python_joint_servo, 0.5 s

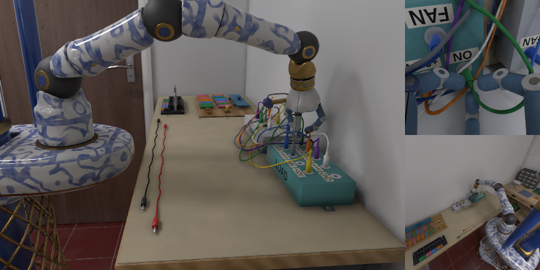R joints 29 61 44 58 -23 61 -52, 708 -26 940, 19 28 -94, 54 77 34, 16, tips 0 -19 133, 13 7 133, -12 7 133. Torso joints 539. Base. Camera 360 -863 1215, 8 95 -31, 100 -8 0
arm.servo_j([0.505, 1.065, 0.775, 1.020, -0.407, 1.058, -0.903])
arm.gripper.move(0.016)
arm.move_thumb(0.000, -0.019, 0.133)
arm.move_index(0.013, 0.007, 0.133)
arm.move_middle(-0.012, 0.007, 0.133)
torso.move(0.539)
base.move(0.000, 0.000, 0.000)

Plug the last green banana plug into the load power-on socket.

arm.servo_j([0.532, 1.024, 0.814, 1.068, -0.447, 1.087, -0.878])
arm.gripper.move(0.033)
arm.move_thumb(0.000, -0.026, 0.133)
arm.move_index(0.019, 0.011, 0.133)
arm.move_middle(-0.023, 0.013, 0.133)
